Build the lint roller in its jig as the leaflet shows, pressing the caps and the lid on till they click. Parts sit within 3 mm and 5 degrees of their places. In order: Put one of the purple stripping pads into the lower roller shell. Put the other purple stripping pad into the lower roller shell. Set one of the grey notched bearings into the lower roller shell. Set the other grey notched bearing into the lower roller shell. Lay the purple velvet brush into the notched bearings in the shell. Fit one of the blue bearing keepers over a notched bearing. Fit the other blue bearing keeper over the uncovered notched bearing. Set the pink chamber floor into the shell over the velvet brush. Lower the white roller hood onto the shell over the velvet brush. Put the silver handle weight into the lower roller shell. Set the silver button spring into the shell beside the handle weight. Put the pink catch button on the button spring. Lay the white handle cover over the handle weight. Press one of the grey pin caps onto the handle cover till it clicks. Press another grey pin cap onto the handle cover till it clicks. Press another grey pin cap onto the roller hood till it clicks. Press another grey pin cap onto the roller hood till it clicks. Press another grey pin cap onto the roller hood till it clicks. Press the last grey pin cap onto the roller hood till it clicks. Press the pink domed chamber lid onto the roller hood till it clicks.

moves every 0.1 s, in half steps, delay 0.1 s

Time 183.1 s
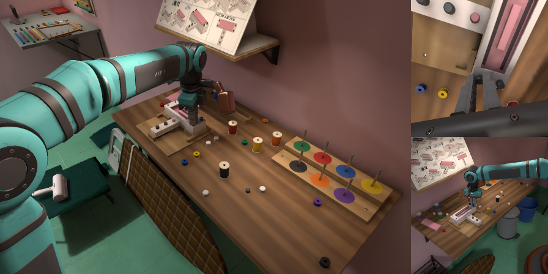C539 R487632437500600501533499594012

hold
hold
hold
hold
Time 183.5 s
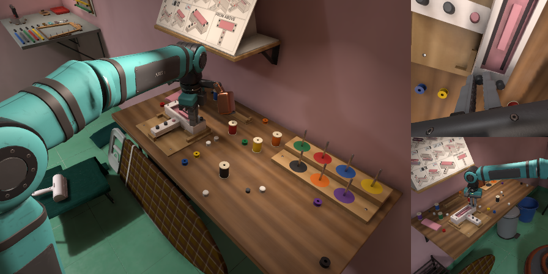C539 R487633437500600501533499594012

R500508498
R500500496
R500498496
R500498496500500500510
R500498496500500500506
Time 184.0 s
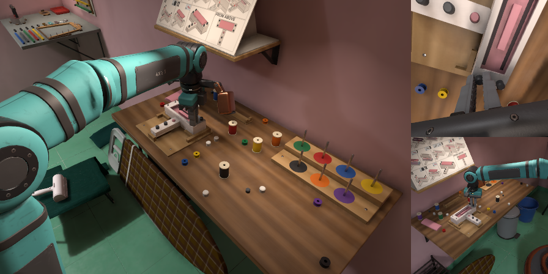C539 R487633437500600500533500594012

hold
hold
R498494498
R498482498
R500470498
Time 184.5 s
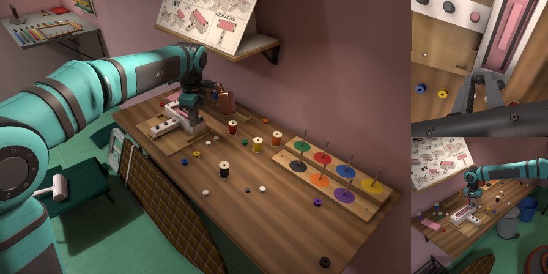C539 R487633437500600500533500594018

R500468498
R500476498500500500482
hold
R498498498
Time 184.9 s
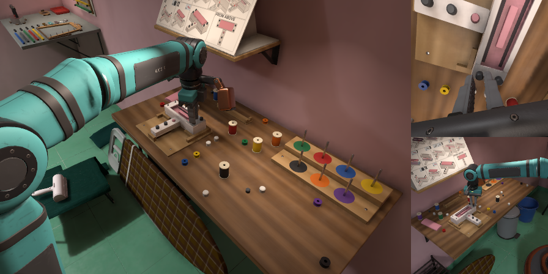C539 R487629437500600500533500594005

R500502498
R500508498
R500516498
R500522496
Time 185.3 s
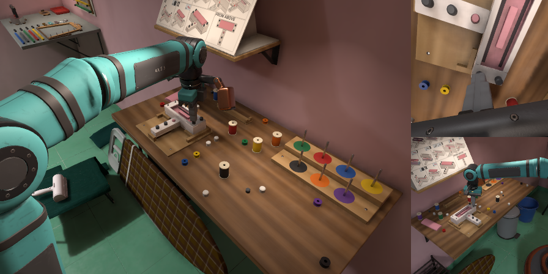C539 R487629438500600500533500594000

R498528496
R500536498
R500536498
hold
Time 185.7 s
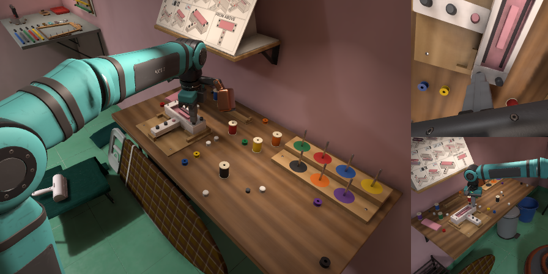C539 R487630437500600501533499594000

hold
hold
R500516498
R500498496
